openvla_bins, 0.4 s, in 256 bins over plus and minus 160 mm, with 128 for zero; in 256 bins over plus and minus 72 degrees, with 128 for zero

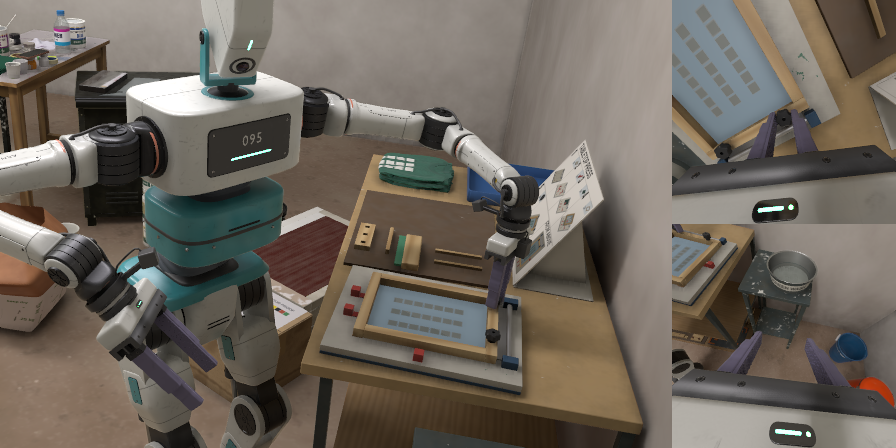R -206 237 1117, 64 72 29, -8 44 -90, 80. L 349 164 1618, -10 89 44, 57 -32 76, 27. Base. Camera 1719, 9 -89 -45

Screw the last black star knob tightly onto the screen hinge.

128 128 128 128 128 128 160 128 128 128 128 128 128 84 128 128 128
